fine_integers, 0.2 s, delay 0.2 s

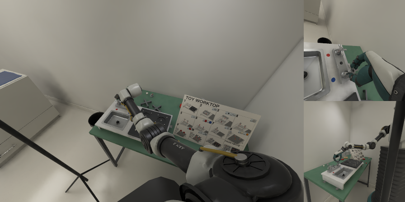R 689 -220 954, 8 -1 -100, 99 -9 8, 20, tips 14 29 123, 23 63 125, 7 64 125, -10 43 56, -22 42 51. Base. Head -30 44. Camera 64 -44 1568, 62 -36 -70, -50 -87 0
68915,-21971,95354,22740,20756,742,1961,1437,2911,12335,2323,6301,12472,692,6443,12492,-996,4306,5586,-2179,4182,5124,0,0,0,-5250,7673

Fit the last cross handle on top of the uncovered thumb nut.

68779,-22318,95419,22741,20748,742,456,1623,4606,11830,2322,5669,12269,513,5266,11925,-1027,4250,5602,-2115,4096,5198,29,1,1,-5225,7673
